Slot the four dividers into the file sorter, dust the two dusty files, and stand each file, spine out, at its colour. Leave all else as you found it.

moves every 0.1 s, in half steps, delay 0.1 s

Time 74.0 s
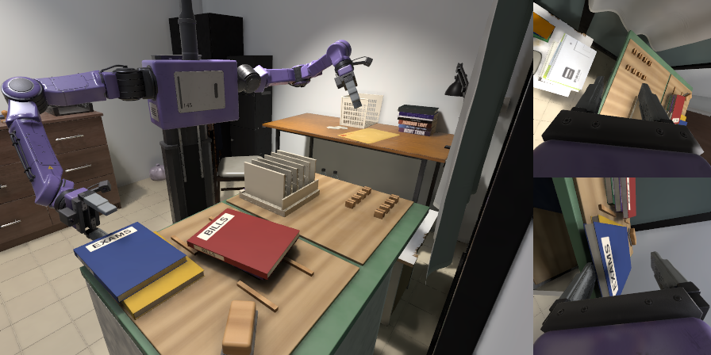C523 R410593389587521455519402490093e321528464 L581540513526579444460456420060e540522619

R500498500498502499460
R500498500498500499460
R500498500500500500460
R500498500500500500460
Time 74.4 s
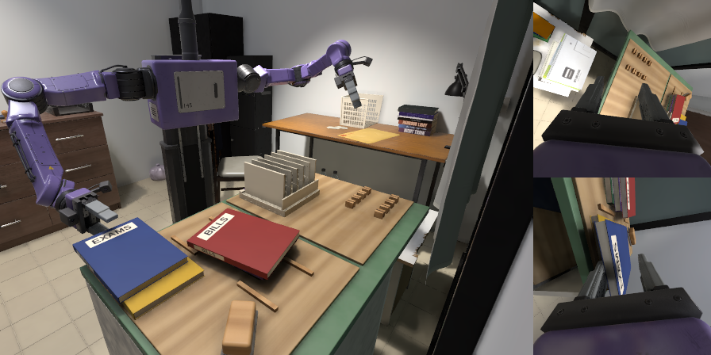C523 R410593389587521455519402490033e321528464 L581540513526579444460456420060e540522619

R500498500500500500460
R502498501500500500482
hold
hold
hold
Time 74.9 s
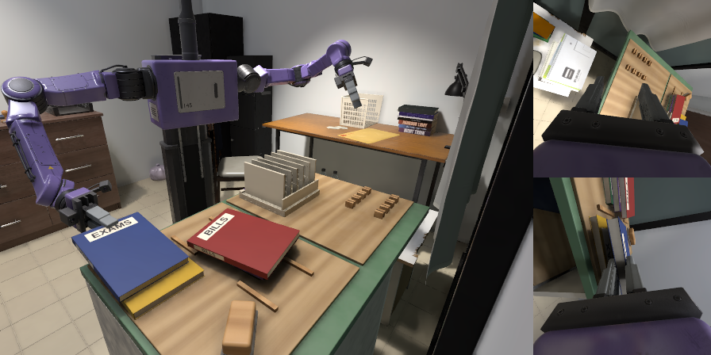C523 R410592389587520454518402490016e321528464 L581540513526579444459456420060e540522619

R500466500
R503432499503502502500
R518406506519514500500
R535402516536528494500
R551402535550538490500
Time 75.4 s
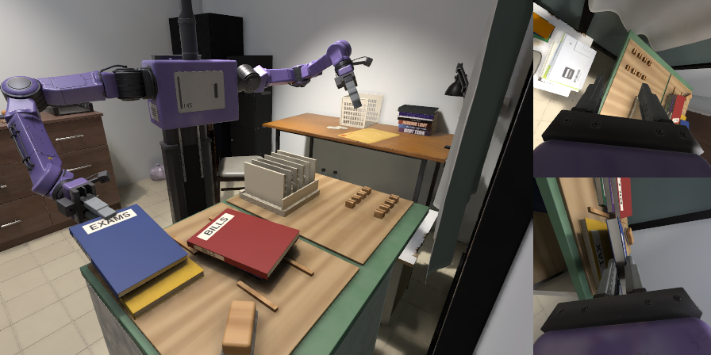C523 R411582389584525452519404482016e316527471 L581540513526579444460456420060e540522619

R556406550556538492500
R558410570560534494500
R557416583560530496500
R559420600562528497500
